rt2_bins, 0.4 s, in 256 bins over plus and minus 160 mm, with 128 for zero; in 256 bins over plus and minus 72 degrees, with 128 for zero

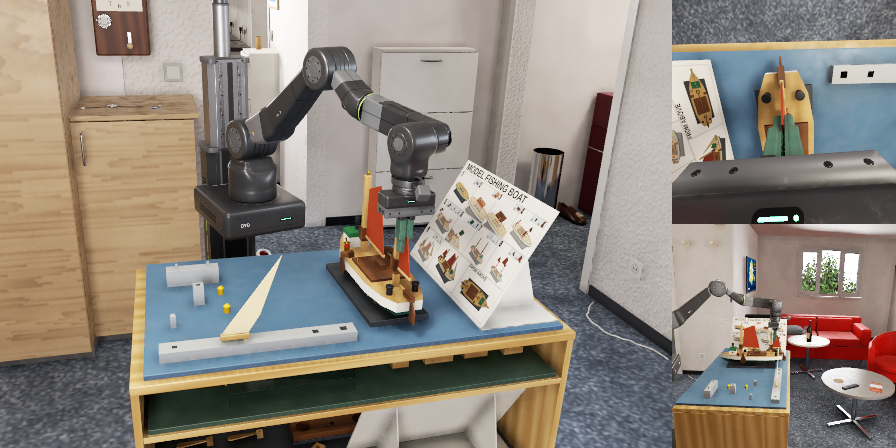R 774 49 196, 0 -1 -100, -19 -98 1, 1. Base. Camera 1787 -701 713, -81 47 -35, 49 87 3

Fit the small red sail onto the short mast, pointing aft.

0 128 128 128 128 128 128 222 128 128 128
